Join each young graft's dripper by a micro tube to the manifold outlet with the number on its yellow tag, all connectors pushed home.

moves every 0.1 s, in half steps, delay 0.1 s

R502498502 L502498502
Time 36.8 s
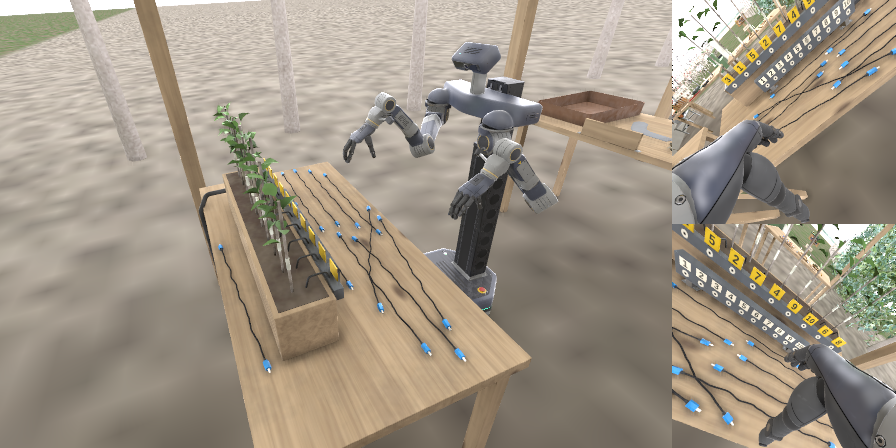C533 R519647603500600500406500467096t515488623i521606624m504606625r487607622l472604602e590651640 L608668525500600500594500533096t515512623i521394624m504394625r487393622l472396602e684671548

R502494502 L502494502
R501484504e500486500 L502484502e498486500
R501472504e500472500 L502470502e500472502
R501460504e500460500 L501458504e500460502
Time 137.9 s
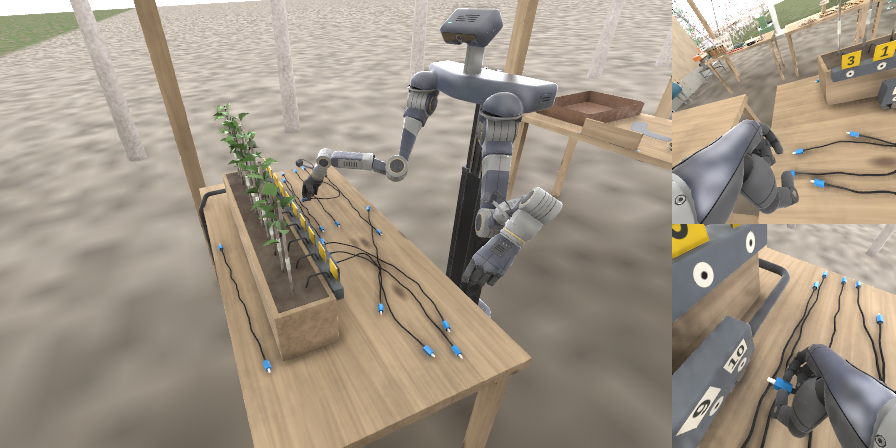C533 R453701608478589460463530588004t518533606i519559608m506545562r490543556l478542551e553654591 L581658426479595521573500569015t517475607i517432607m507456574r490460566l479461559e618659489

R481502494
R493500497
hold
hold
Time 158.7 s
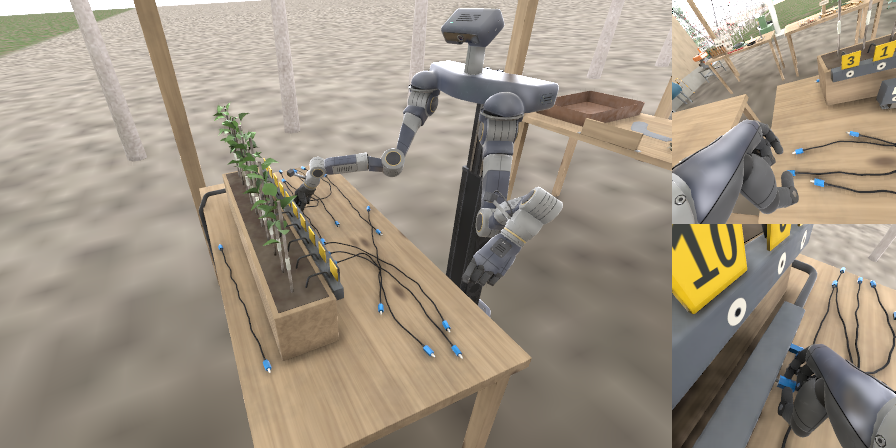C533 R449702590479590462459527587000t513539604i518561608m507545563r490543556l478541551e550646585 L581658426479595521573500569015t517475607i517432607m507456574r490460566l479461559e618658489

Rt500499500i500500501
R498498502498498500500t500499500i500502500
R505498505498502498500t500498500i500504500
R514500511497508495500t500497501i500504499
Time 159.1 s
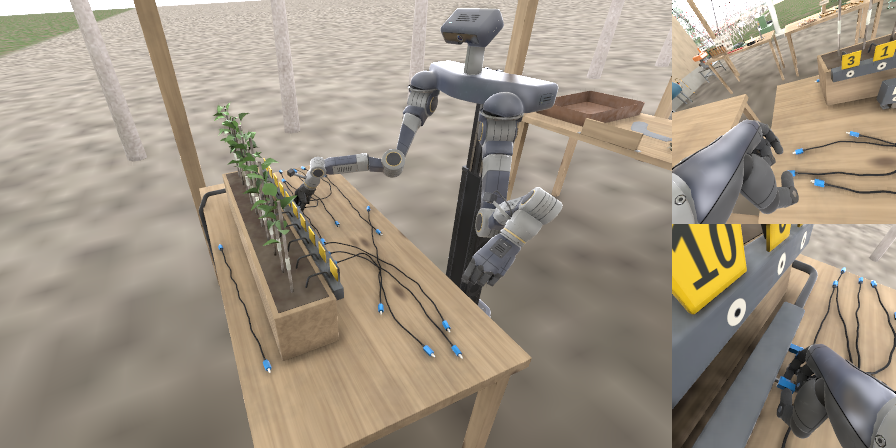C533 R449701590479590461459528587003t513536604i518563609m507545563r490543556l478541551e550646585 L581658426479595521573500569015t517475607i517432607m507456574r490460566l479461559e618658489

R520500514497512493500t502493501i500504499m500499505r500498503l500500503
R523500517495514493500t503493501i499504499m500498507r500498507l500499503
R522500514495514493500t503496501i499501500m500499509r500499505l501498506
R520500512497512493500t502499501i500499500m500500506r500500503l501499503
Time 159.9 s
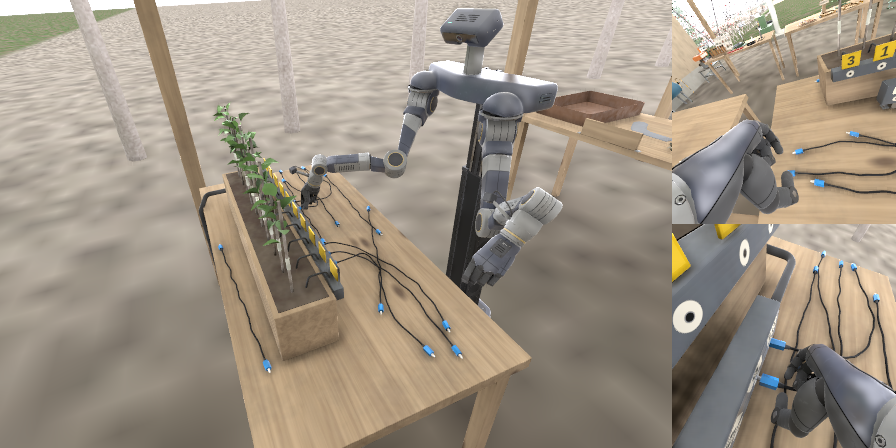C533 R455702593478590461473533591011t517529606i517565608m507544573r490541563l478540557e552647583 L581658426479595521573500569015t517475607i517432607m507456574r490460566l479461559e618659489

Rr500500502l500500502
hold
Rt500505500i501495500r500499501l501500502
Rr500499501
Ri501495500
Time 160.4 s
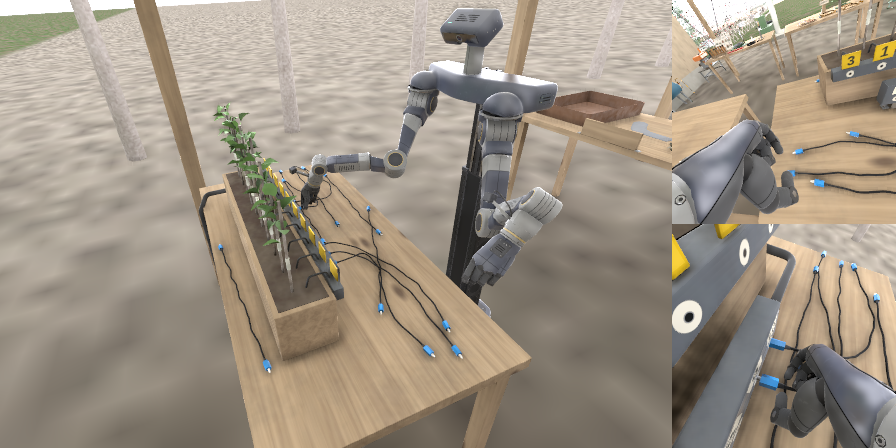C533 R454702593478590461473533591005t517532606i518562608m507543574r490540566l479539560e552647583 L581658426479595521573500569015t517475607i517432607m507456574r490460566l479461559e618659489

Ri500495500
Rt500501500i500496500
Rt500501500
Rt500502500
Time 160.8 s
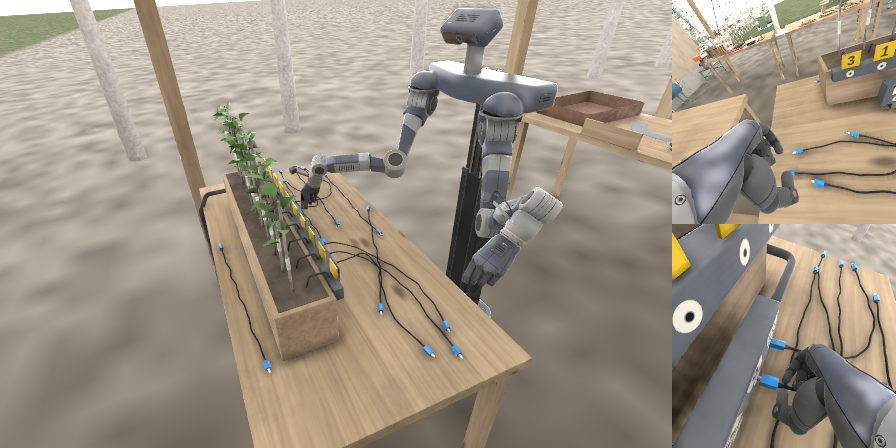C533 R454702593478590461473533591000t517535606i518557608m507543574r490540566l479539560e552647583 L581658426479595521573500569015t517475607i517432607m507456574r490460566l479461559e618659489

Rt500500499i500498499
Rt501507496i502491496m500500498r500500498l500500498
Rt500501499i500498499m499500500r500500499l500500499
R500500502t501508497i501493497m500500498r500500498l500500498
R496498499t501509496i501493496m500500497r500500497l500500497
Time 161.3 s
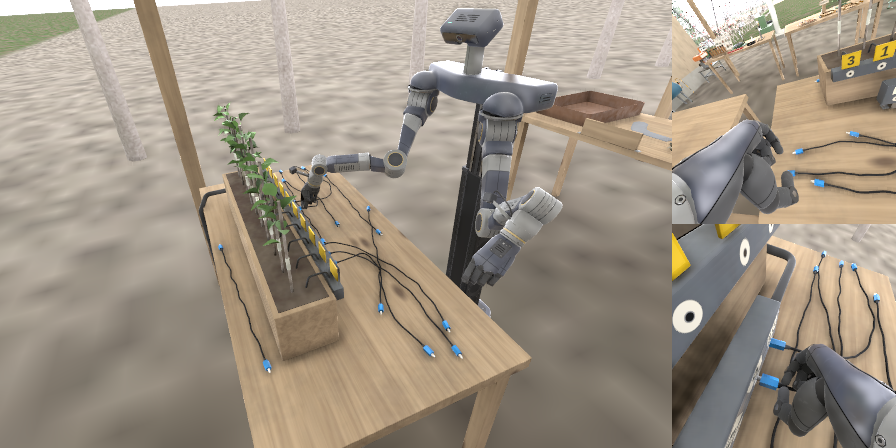C533 R454702593478590461473533591000t518537605i519554607m506543573r490540565l479539559e552647583 L581658426479595521573500569015t517475607i517432607m507456574r490460566l479461559e618659489

R492496498t501508497l501500497
R489496496t501506497i501494497m500500497r500500497
R485494493t502504498i501496498m500500497r500500497l501501498
R483490493t502503499i500497499m500500497l500500498
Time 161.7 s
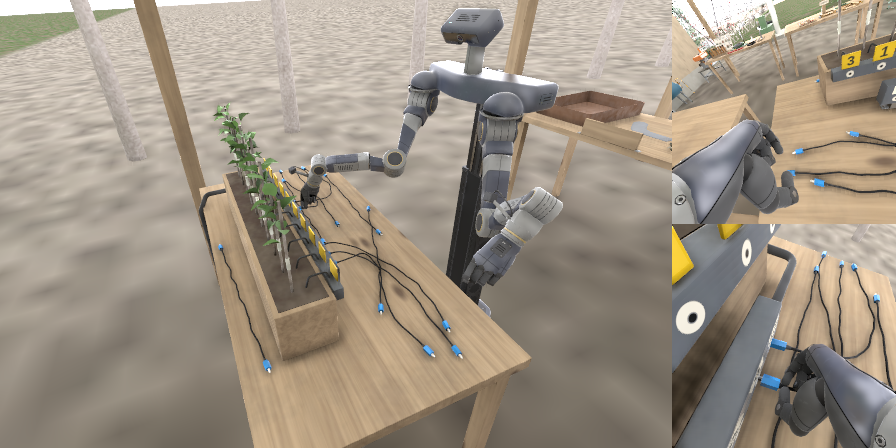C533 R453701592479590461473533591000t516537606i519555607m507543569r490540561l479540556e551646584 L581658426479595521573500569015t517475607i517432607m507456574r490460566l479461559e618659489

R481488492t502503499m500500497r500501497l500500498
R478488488t502502499i501497499l500501498
R476490485t502501500i501497499m500501499r500502500l500501500
R476494487m500500501l500500501
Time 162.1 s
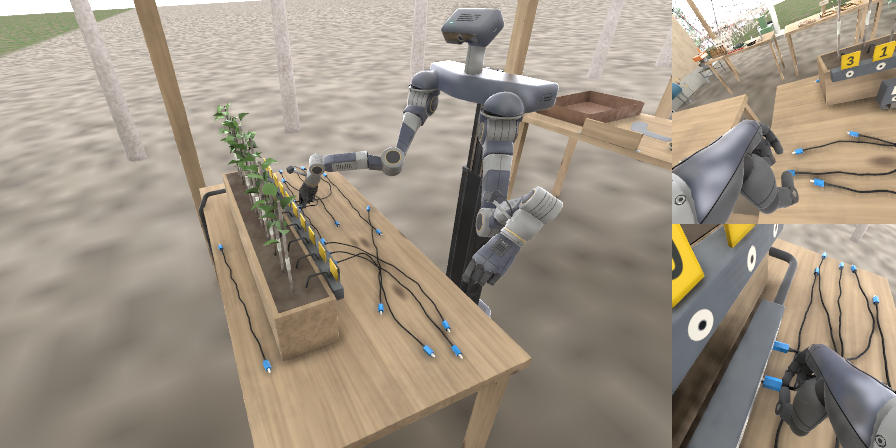C533 R452700592479590462474533591000t516538605i519556608m507544566r490541559l479541553e548644584 L582657427479595521573501569015t517475607i517432607m507456574r490460566l479461559e618658489

R480494490t501500500i500497499m500500502r500500502l500499502
Rm500500503r500499503l500499502
Rm500500503
Rl501500501
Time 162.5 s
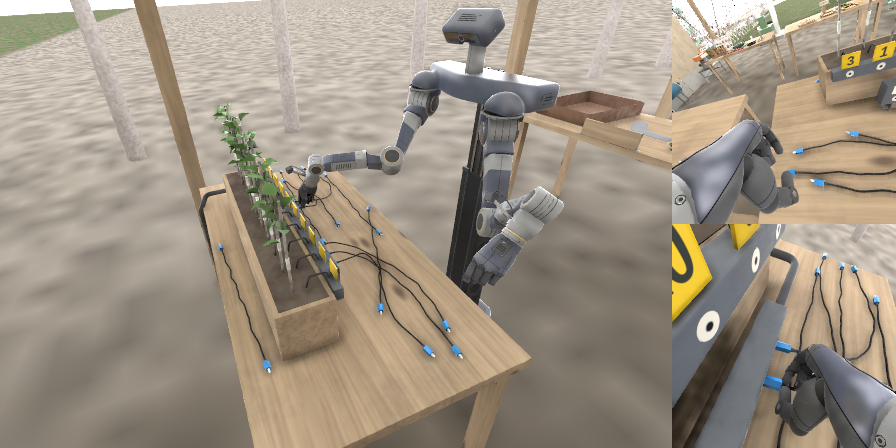C533 R452700592479590462474533591000t516538605i518556608m507544569r490541562l478540556e548644584 L582657427479595521573501569015t517475607i517432607m507456574r490460566l479461559e618658489

hold
hold
R491496496t501500500i500498499
R501496504t500499500i500499500l499500500e510500492
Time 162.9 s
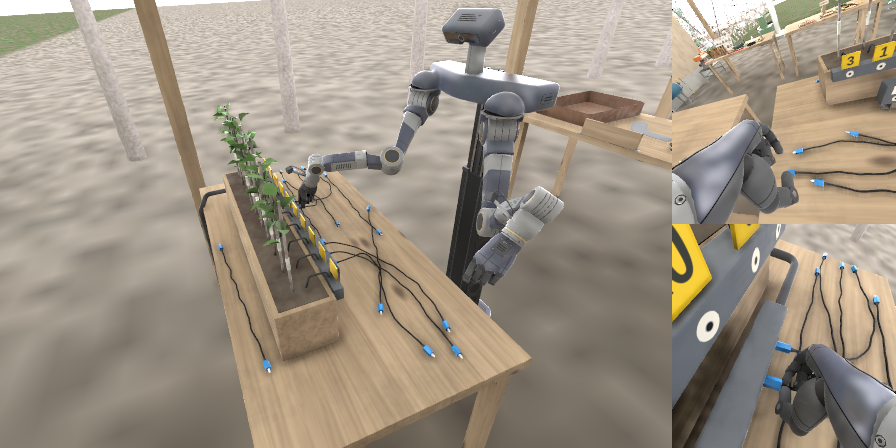C533 R452700592478590461474533591000t516538605i518557608m507543570r490540562l479540556e549644584 L581657426479595521573500569015t517475607i517432607m507456574r490460566l479461559e618658489

R506486509500496500500t500498500i500501500
R511472514500494500500t500497500i500503500
R517466518500488502500t500496500i500504499
R522470521501480504500t500490501i499511499m500500502r500500502l501500501
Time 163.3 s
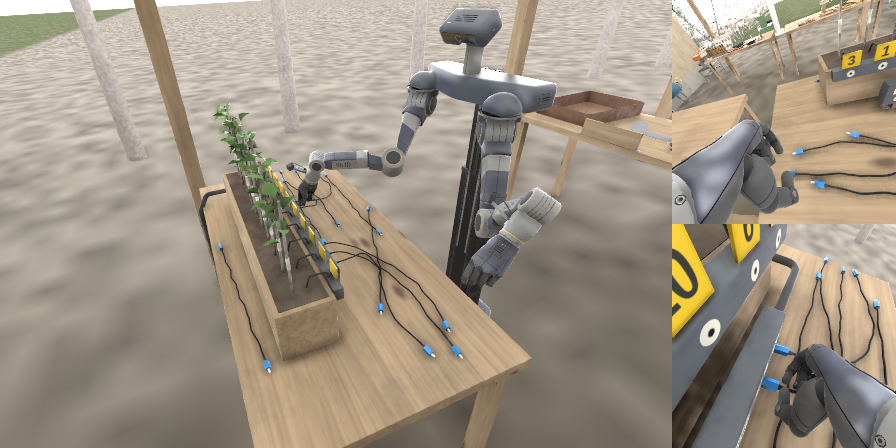C533 R453696593480590460469533589001t516535605i518559608m507543570r490540562l478540556e551645582 L581658426479595521573500569015t517475607i517432607m507456574r490460566l479461559e618659489

R523476519501474506500t500490501m500500503l501499502
R521482516501470506500i499507500r500500502l501499503
R522484514500468508500t501497500m500500502r500500502l500500502
R522484512500466508500
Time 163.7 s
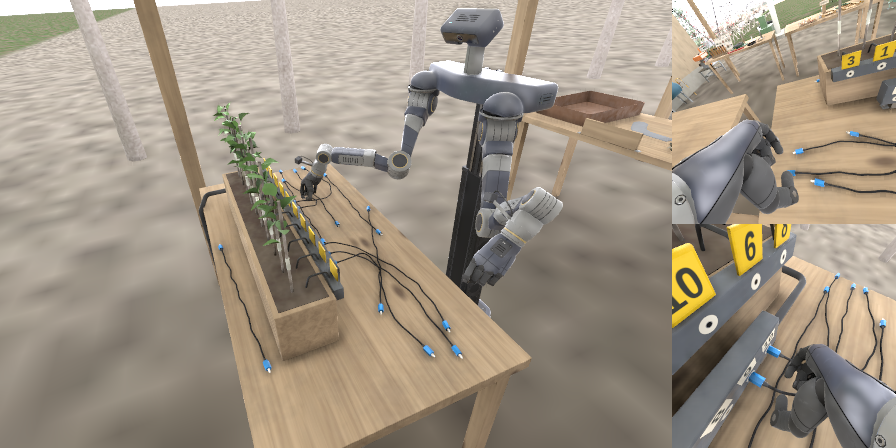C533 R458691597484589457448530580015t516526606i517568607m507543573r490540565l479539559e558649582 L581658426479595521573500569015t517475607i517432607m507456574r490460566l479461559e618659489

R524486513502466509500l500500501
R526488511502466509500
R527490507500466508500e518516510
R526494501501464506500
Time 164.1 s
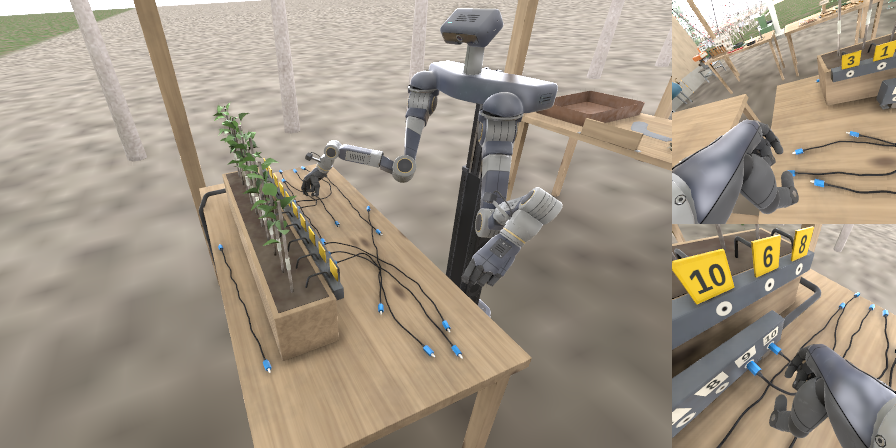C533 R465688598491589455425524562015t517526606i517568607m507543574r490540566l479539560e563654585 L581657426479595521573500569015t517475607i517432607m507456574r490460566l479461559e618658489

R527498495503464507500
R528502491502466509500
R529502487500466508500
R531502488500466508500
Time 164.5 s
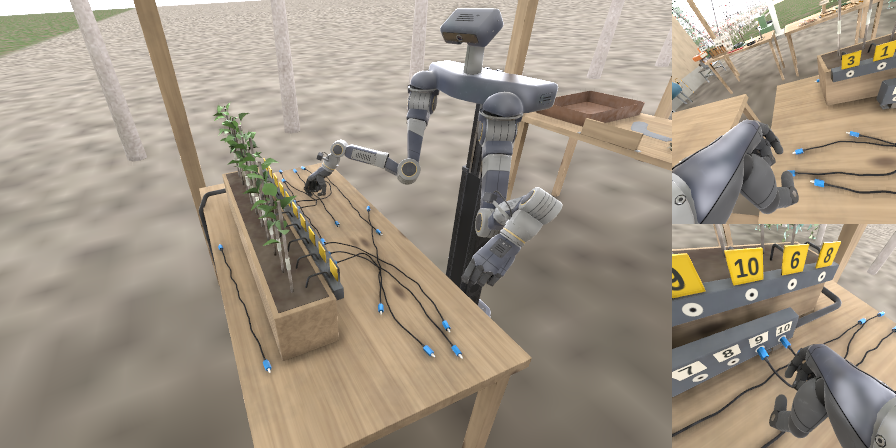C533 R470689596497589455412519543015t517526606i517568607m507543574r490540566l479539560e568659589 L581658426479595521573500569015t517475607i517432607m507456574r490460566l479461559e618658489

R531504488500466508500
R529504487501466506500
R529504487501466506500
R529504487500466508500
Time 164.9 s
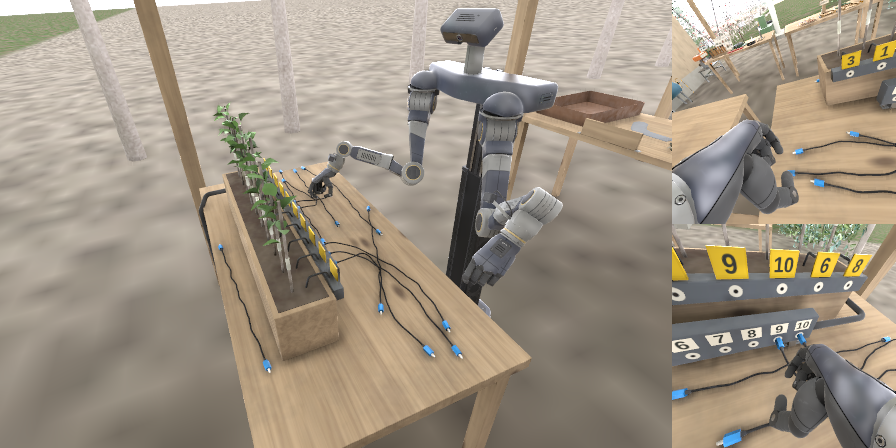C533 R478690592504590456402512516015t517526606i517568607m507543574r490540566l479539560e573664595 L581658426479595521573500569015t517475607i517432607m507456574r490460566l479461559e618658489

R529504487500466508500e515516519
R531504488500466508500e513512519
R531504486500466508500
R529504487501466506500
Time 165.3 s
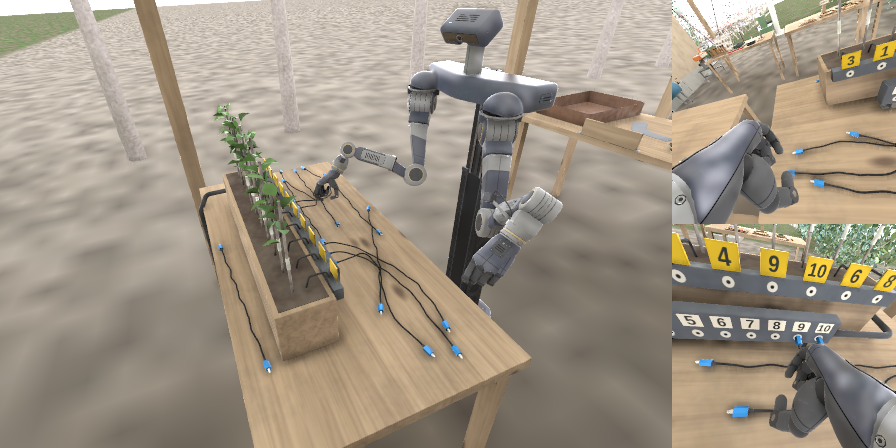C533 R484691589510591459401506490015t517526606i517568607m507543574r490540566l479539560e577668600 L581658426479595521573500569015t517475607i517432607m507456574r490460566l479461559e618658489

R529504487501466506500
R529506487500466508500
R527512489501470506500
R522518492501476504500
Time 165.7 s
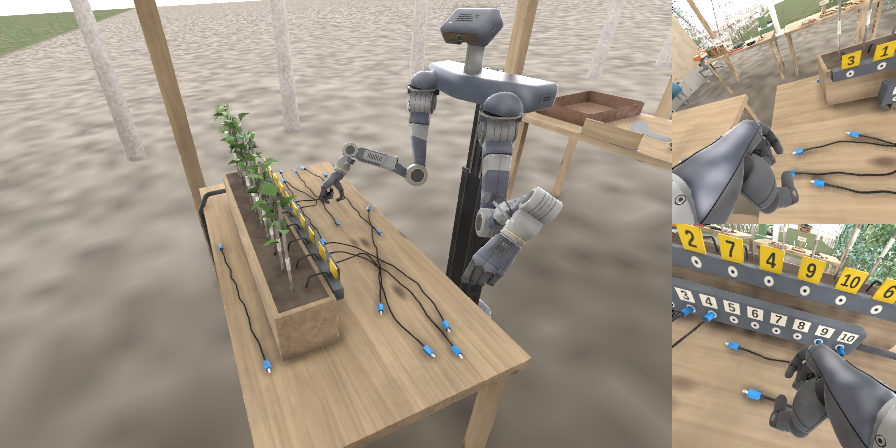C533 R490693586514592463406501466015t517526606i517568607m507543574r490540566l479539560e579670605 L581658426479595521573500569015t517475607i517432607m507456574r490460566l479461559e618658489

R516526493501482504500
R511530496499488504500
R506528499
R502520502
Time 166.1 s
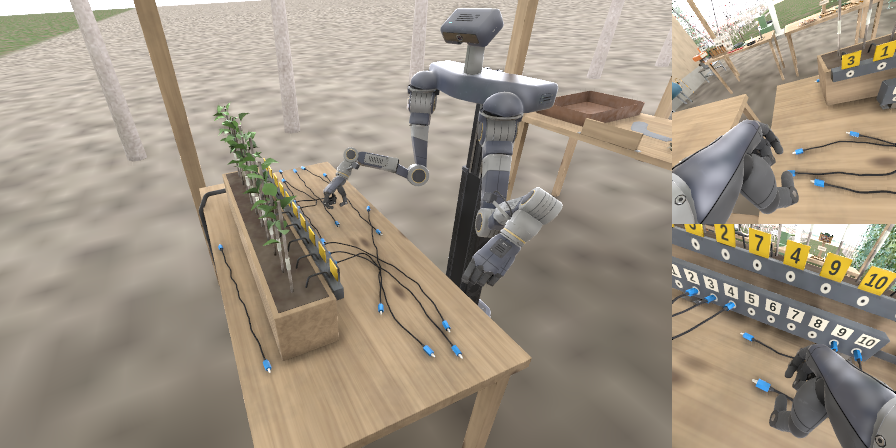C533 R492699585515592464409499459015t517526606i517568607m507543574r490540566l479539560e581672609 L581658426479595521573500569015t517475607i517432607m507456574r490460566l479461559e618658489

R499510504
R502504502500500500500
R502500502
hold
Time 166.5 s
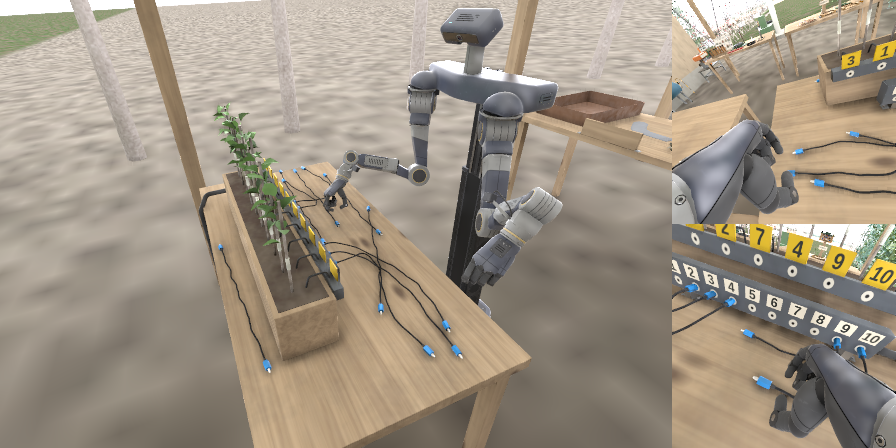C533 R492700585515592464409499459015t517526606i517568607m507543574r490540566l479539560e582672610 L581658426479595521573500569015t517475607i517432607m507456574r490460566l479461559e618658489

R500502498
R498524477500506500500e509498494
R498546457500510498500
R500550459500510500500
R501544476
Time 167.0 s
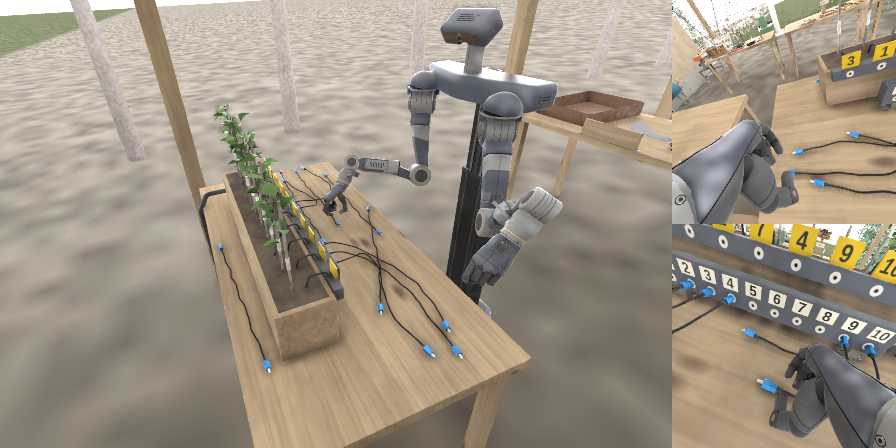C533 R492708577514592464407500464015t517526606i517568607m507543574r490540566l479539560e584672610 L581658426479595521573500569015t517475607i517432607m507456574r490460566l479461559e618658489

R500536490
R500526500500502500500
R501514504
hold
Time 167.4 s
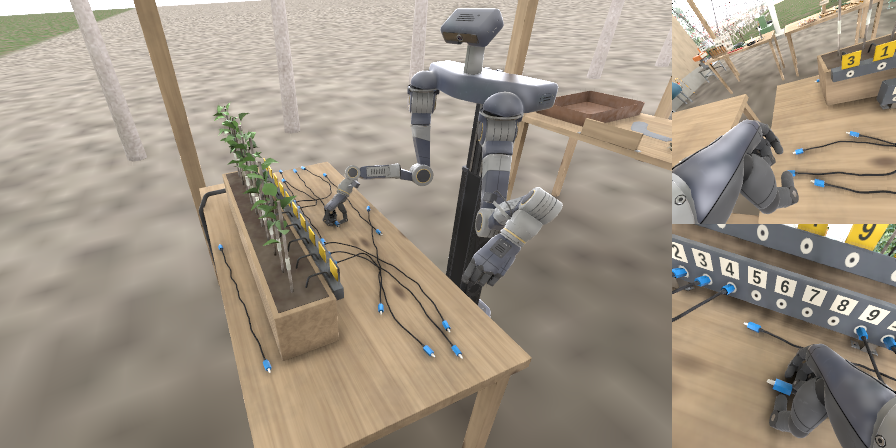C533 R491713576513592464406500466015t517526606i517568607m507543574r490540566l479539560e585672611 L581658426479595521573500569015t517475607i517432607m507456574r490460566l479461559e618658489

hold
Rt499499501
Rt500503501i500496501
Rt500504501
R502502502i500496501
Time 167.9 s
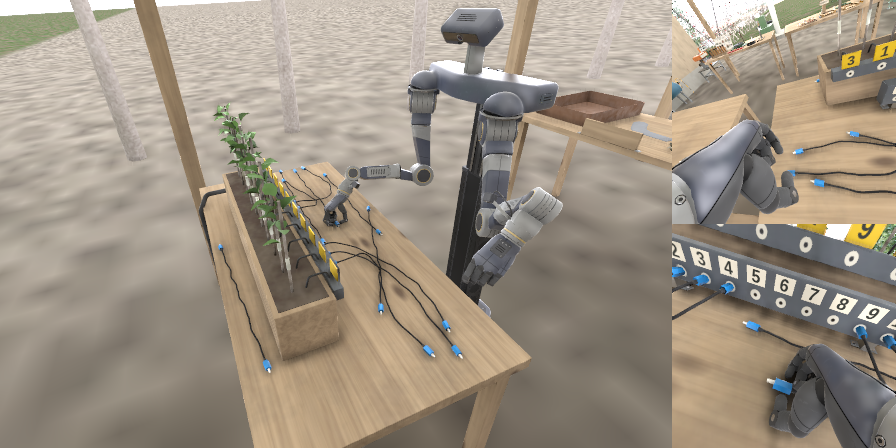C533 R491713576513592464406500466013t518527606i517566608m507543574r490540566l479539560e585672611 L581658426479595521573500569015t517475607i517432607m507456574r490460566l479461559e618658489

Rt500503500i501495500
Rt500502500i501495500
Rt500502500i501495500
Rt499503500i500495500
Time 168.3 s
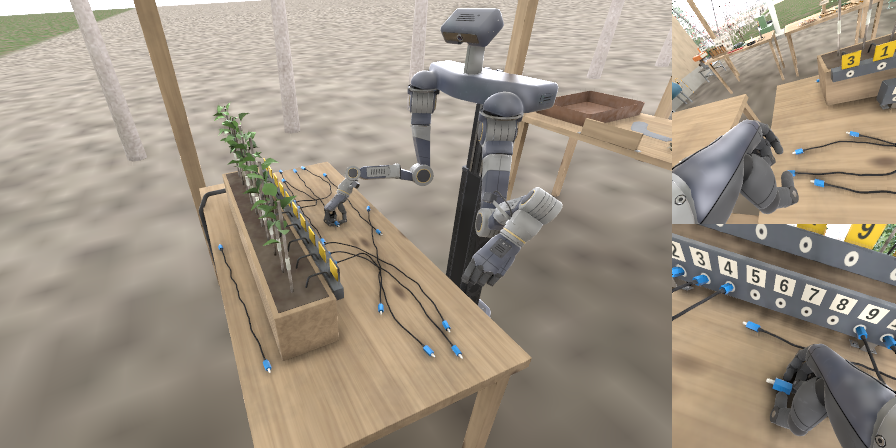C533 R491713576513592464406500466008t518530606i518561608m507543574r490540566l479539560e585672611 L581658426479595521573500569015t517475607i517432607m507456574r490460566l479461559e618658489

Ri500498500
Rt500501499i500498499
R504496503500502498500t500506497i501493496m500500498r500500498l500501498
R503488505498506498500t501511495i502489494m500500497r500500497l501500497
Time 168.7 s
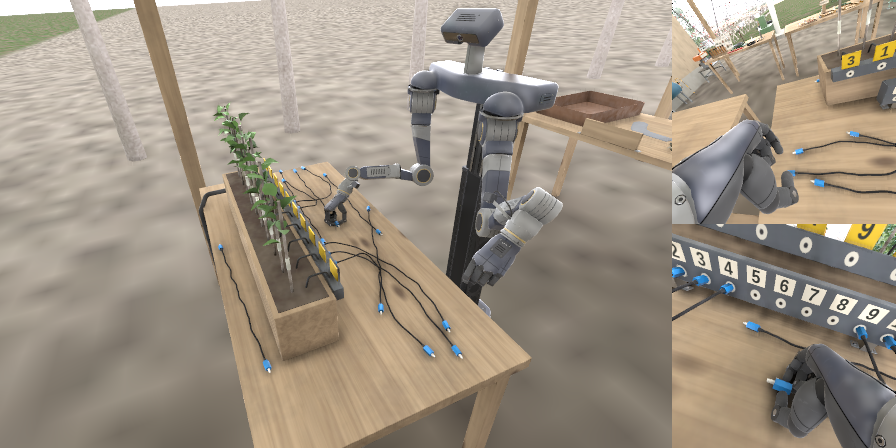C533 R491713576513592464406500467005t518531606i518559607m507543573r490540565l478539559e585672611 L581658426479595521573500569015t517475607i517432607m507456574r490460566l479461559e618658489

R501478504498514498500t501510496i502490495m500500497l501501497
R502474502499522496500t501507498i501494498m500500497r500500497l501501497
R502474502497528493500t501505498i501496499m500500497r500500497e515496487
R504474503497532493500m500500497l500500498e518494481
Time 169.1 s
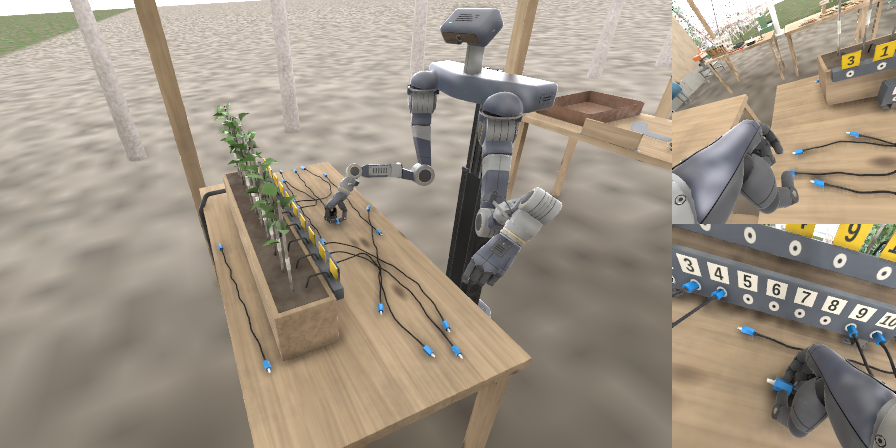C533 R491708576510591461402503481003t518533607i519558607m507543569r490540561l479540555e588672610 L581658426479595521573500569015t517475607i517432607m507456574r490460566l479461559e618658489

R504474503497534493500i501495498m500500497r500500497l500500498
R502474502497536493500t500505497m500500497l500500498
R502474502498538491500
R502476502498536491500m500500497r499501498l500501498
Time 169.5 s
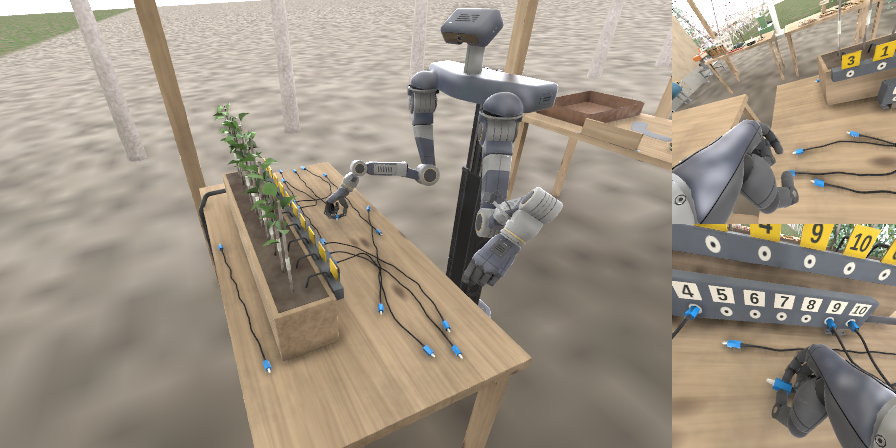C533 R491703576505590457400508505003t518533607i519558607m507543566r491540559l479540553e592670605 L581658426479595521573500569015t517475607i517432607m507456574r490460566l479461559e618658489

R497478504498536491500
R493482507498536491500
R486488509497536493500m500501499r500501499l500501499
R480494510499536494500
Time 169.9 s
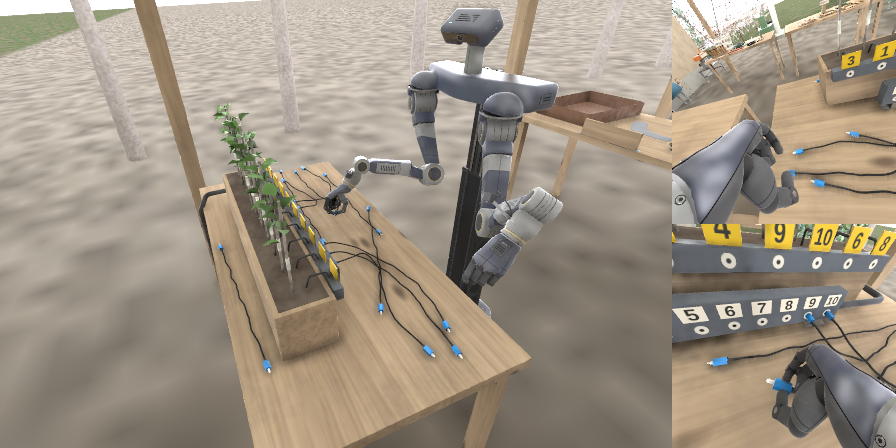C533 R489699577497589455408515535003t518533606i519558607m507544564r490541557l478541552e593665595 L581658426479595521573500569015t517475607i517432607m507456574r490460566l479461559e618658489

R475498512500536492500
R473500513498536491500m500501499r500501499
R471502513497536493500
R471502513497536493500
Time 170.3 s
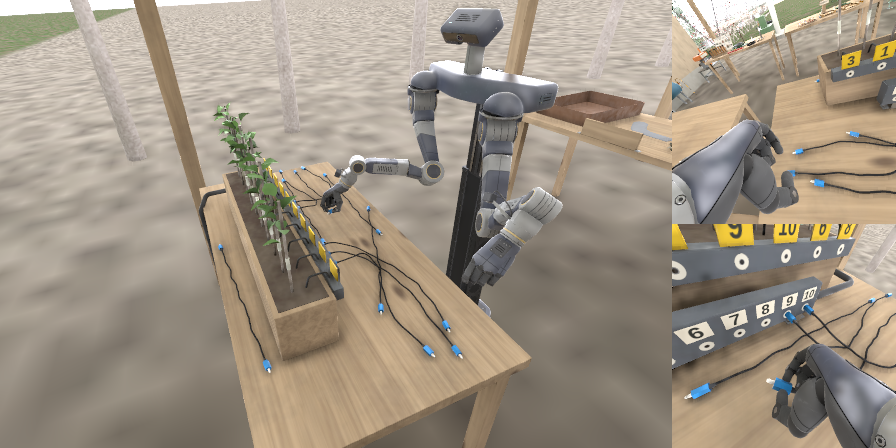C533 R483699579490589455422521559004t518533606i519558607m507545562r490542556l478542551e587658585 L581658426479595521573500569015t517475607i517432607m507456574r490460566l479461559e618658489

R471502513497536493500
R471502513498536491500
R471502513498536491500e459464470
R471502513499536494500e458466474
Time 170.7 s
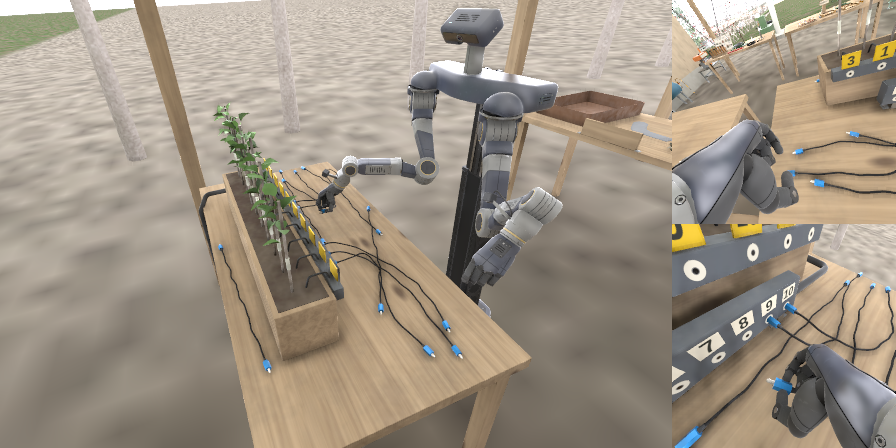C533 R477700581484589457439526575004t518533606i519558607m507545562r490542556l478542551e579651578 L581658426479595521573500569015t517475607i517432607m507456574r490460566l479461559e618658489

R468502508499532494500
R465504503497528495500
R462504499498520498500
R464506497500512498500
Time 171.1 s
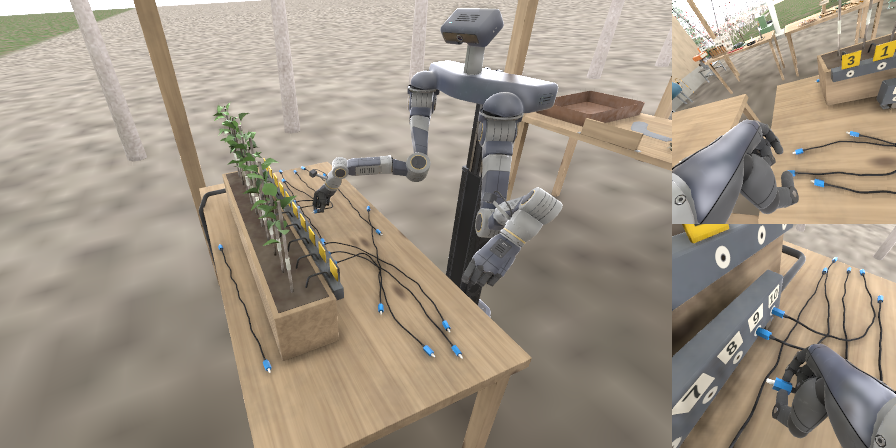C533 R468701582478589460461529587004t518533606i519558607m507545562r490542556l478542551e569646575 L581658426479595521573500569015t517475607i517432607m507456574r490460566l479461559e618659489

R471504494500506498500
R481502494
R491500496
hold
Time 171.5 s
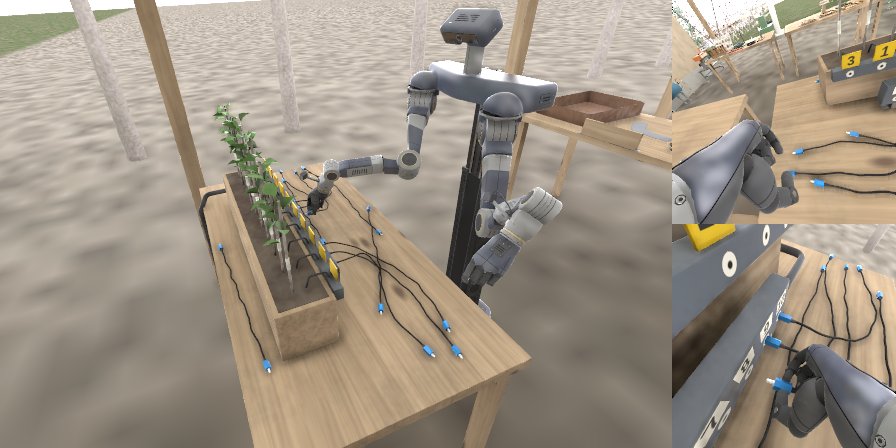C533 R463702580478589461463529588004t518533606i519558607m507545562r490542556l478542551e564644576 L581658426479595521573500569015t517475607i517432607m507456574r490460566l479461559e618658489

hold
R489500496497502504500
R477500492495502505500
R475498491
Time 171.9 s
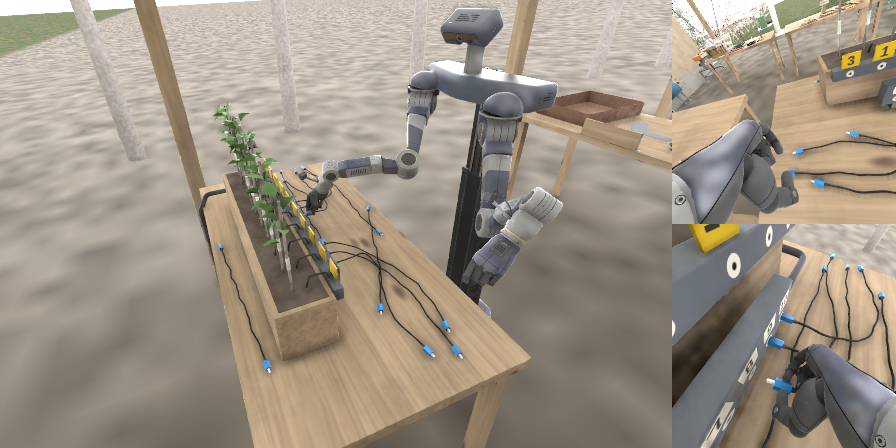C533 R460702579476588460463530588004t518533606i519558607m507545562r490542556l478542551e562644576 L581658426479595521573500569015t517475607i517432607m507456574r490460566l479461559e618658489

R481498494
R484498497
R488498498t501505497i500495499
R491498496
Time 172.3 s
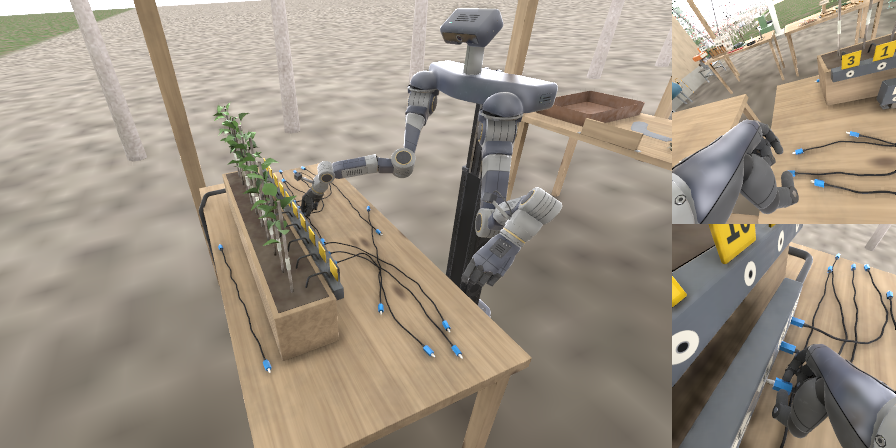C533 R456702577476588460463530588004t518533606i519558607m507545562r490542556l478542551e558643577 L581658426479595521573500569015t517475607i517432607m507456574r490460566l479461559e618658489

R491498496t502506496i501494498
R493498497t502507496i501493496
Rt503508495i502491495
Rt502509495i502490494
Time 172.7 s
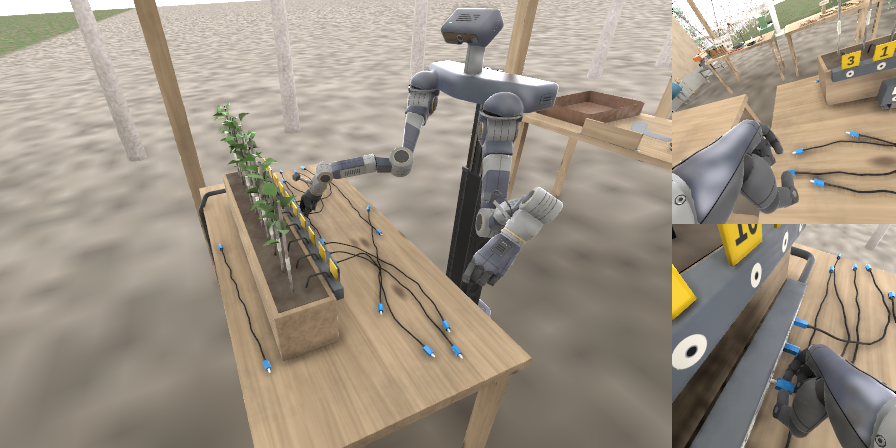C533 R455702577476588460464530588003t517534605i518559608m507545562r490542556l478542551e557642577 L581658426479595521573500569015t517475607i517432607m507456574r490460566l479461559e618658489

Rt502510494i502489494
Rt503514492i503485491m500500501
Rt505524484i506476483r500500501l500499501
R496496499t506529477i508472476
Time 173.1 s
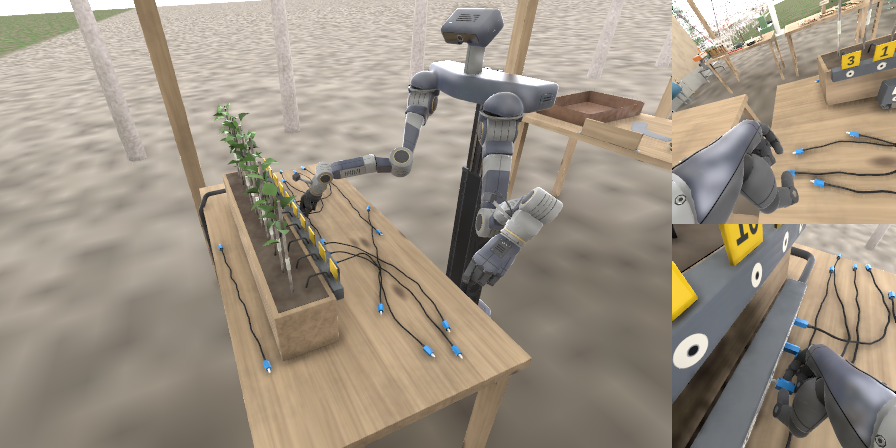C533 R455702577475588460464530588002t517534605i518558608m507545563r490542556l478542551e557642577 L581658426479595521573500569015t517475607i517432607m507456574r490460566l479461559e618658489

R493494495t506530477i507472476r500501500
R489492492t506531476i508471476l500500499
R487492491i508470476
R487492493t506529477i508469475
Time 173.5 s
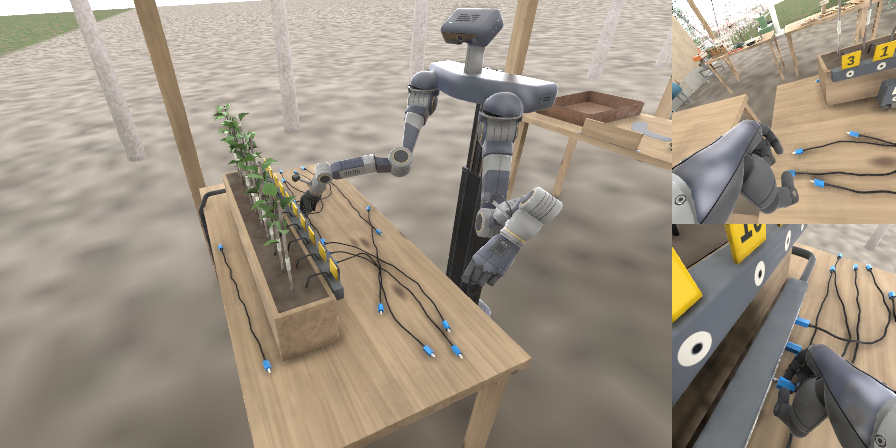C533 R455702576476588460464530588000t517537605i518560607m507545563r490543556l478541551e556642577 L581657426479595521573500569015t517475607i517432607m507456574r490460566l479461559e618658489

R487492493
hold
hold
R494496499t503516490i504481489
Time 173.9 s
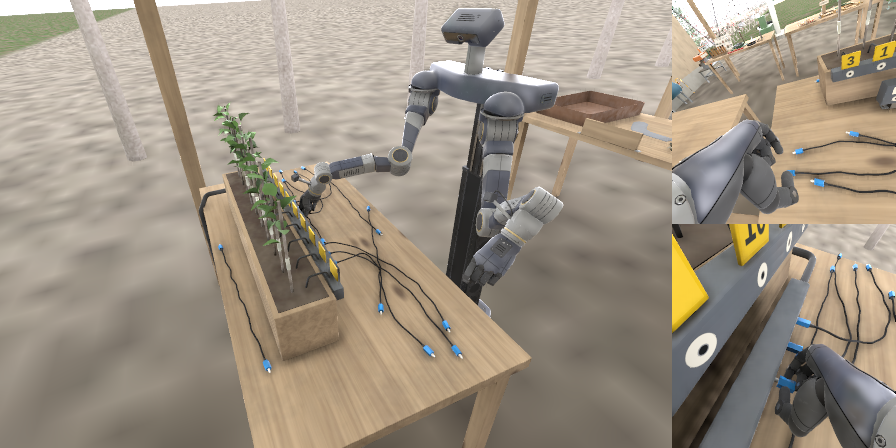C533 R455702576476588460464530588000t517538605i518560608m507545563r490543556l478541551e555642578 L581657426479595521573500569015t517475607i517432607m507456574r490460566l479461559e618658489

R500498502t501500500i500499500
Rt500499500i500501500
R502498500t500498500i500502500
R507498505500502498500t500497500i500503499
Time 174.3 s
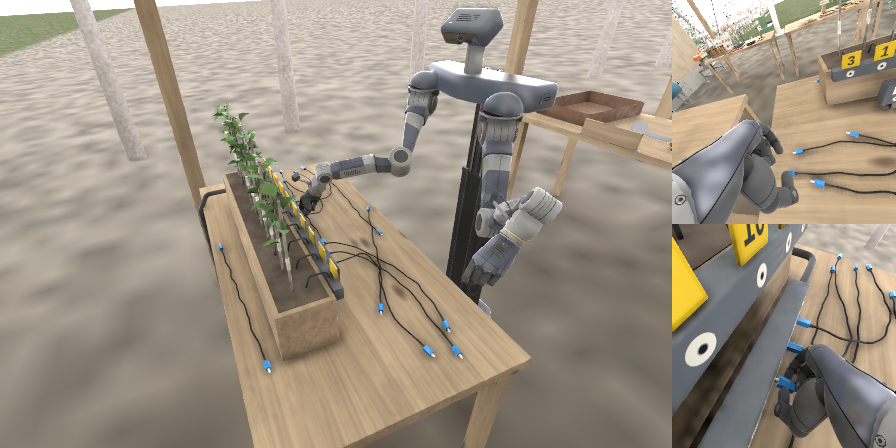C533 R455702575475588460464530588003t517536605i518562608m507545563r490543556l478541551e556642577 L581658426479595521573500569015t517475607i517432607m507456574r490460566l479461559e618658489

R514500511499506496500t500494501i500504499m500499503r500499502l500500501e503492493
R520500514497508493500t500494501m500499506r500498506l501498505
R522498512499506494500t501496501m500498507r500499504l501499504
R520496512499506494500i499500500m500499507r500497504l501498504
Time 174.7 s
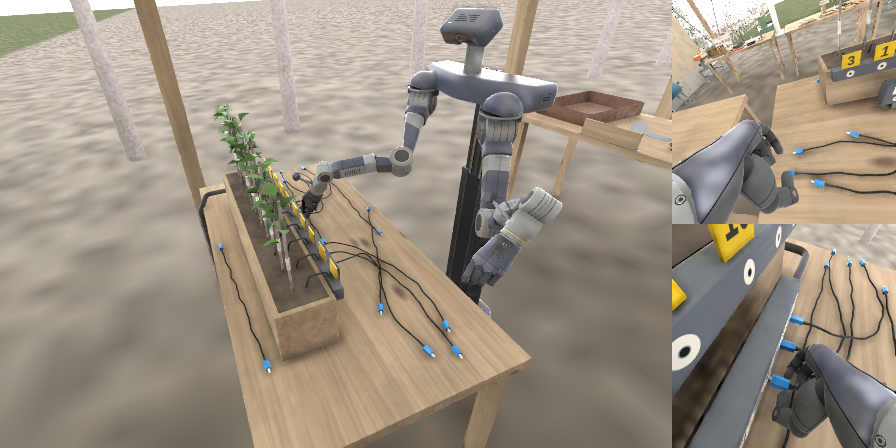C533 R458702577476589460469532590011t517530606i518566607m507544568r490542561l478540554e558641576 L581658426479595521573500569015t517475607i517432607m507456574r490460566l479461559e618659489

R518498512499508494500i500499500m500500505r500498504l501499504
R511498508r500499505
Rl500500503
Rm499500501
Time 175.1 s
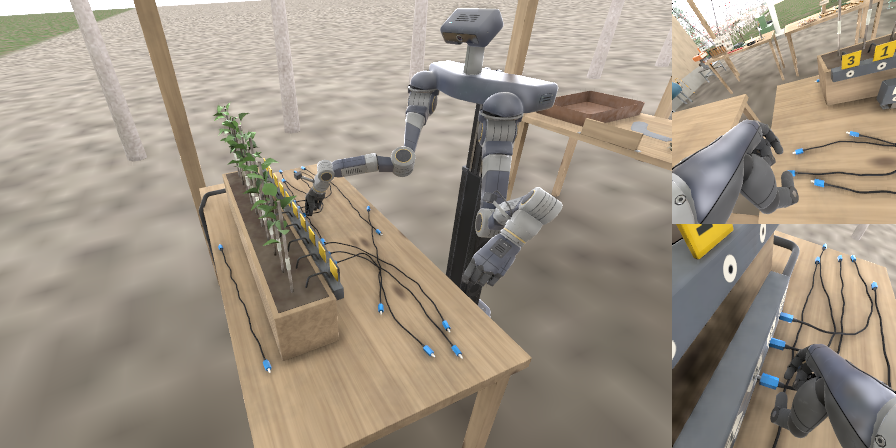C533 R460701579477589461473533591010t517529606i518565607m507544573r490540565l479539558e559641575 L581658426479595521573500569015t517475607i517432607m507456574r490460566l479461559e618659489

hold
Rt500504500i500496500
Rt500505500i500495500
hold
Ri501495500
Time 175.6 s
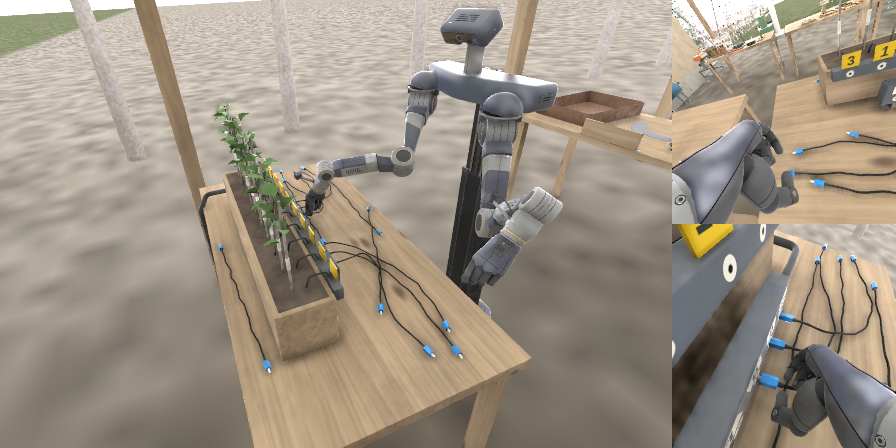C533 R461702579478589461473533591005t518533606i518562608m506543574r490540566l478539559e559641575 L581658426479595521573500569015t517475607i517432607m507456574r490460566l479461559e618659489

Ri501495500
Rt500501500
Rt500502500i500498500
Rt500503500
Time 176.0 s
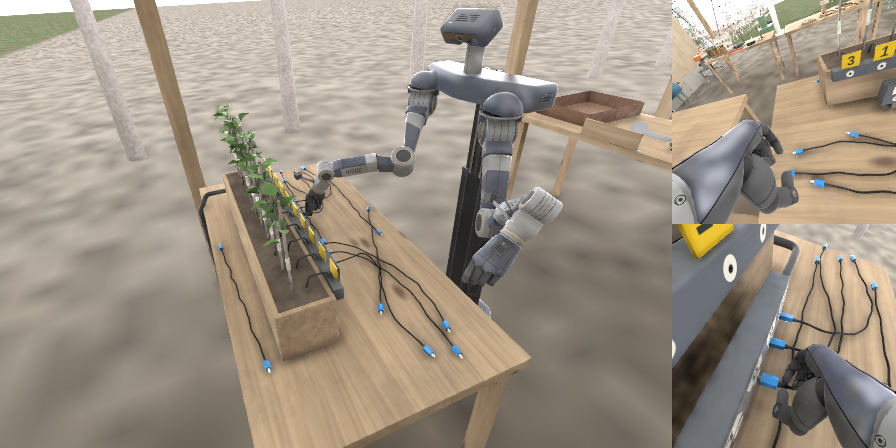C533 R460702579478589461473533591000t517535606i519557608m506543574r490540566l478539559e559641575 L581658426479595521573500569015t517475607i517432607m507456574r490460566l479461559e618659489

Rt501504497i501494497m500500499r500500499
Rt500501500i500499500m500500501r500500501
Rt501503498i501495497m500500499r500500499
R498498502t501508496i502492495m500500497r500500497l501500497
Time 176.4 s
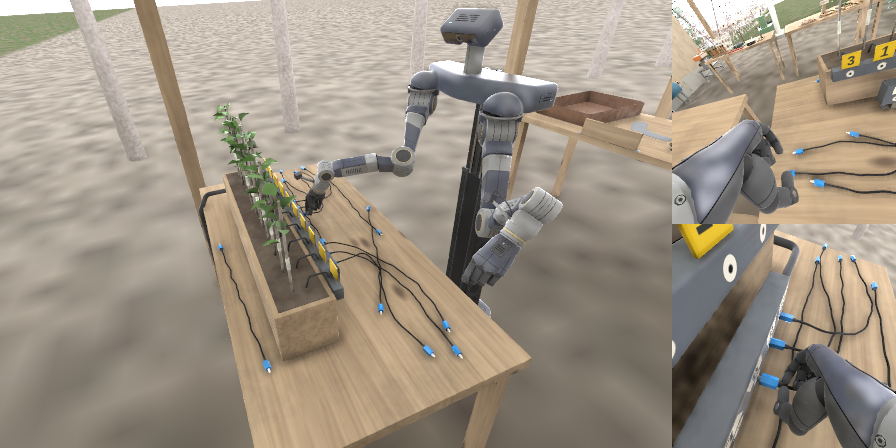C533 R460702579478589461473533591000t518537605i519556607m506543574r490540566l478539559e559641575 L581658426479595521573500569015t517475607i517432607m507456574r490460566l479461559e618659489

R494498499t501509495i502490494
R491496496t501508496i501492496m501500497r500500497
R487494493t501507497i499492496m501500497r500500497l501501497
R483490491t502505498i498493496m500500497
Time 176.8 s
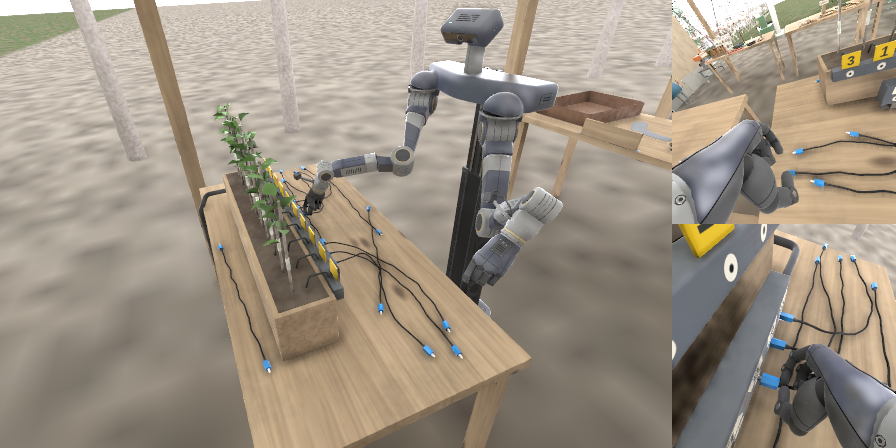C533 R460701578478589461474533591000t516538605i521555608m507543570r490540562l479539556e557641576 L581657426479595521573500569015t517475607i517432607m507456574r490460566l479461559e618658489

R482488490t502503499i499495498m500500497r500500497
R478490490t502502499i500496498m500500497r500500497l500500498
R474490487t502501500i500497499m500500497r500501498l500501498
R474492487m500501499
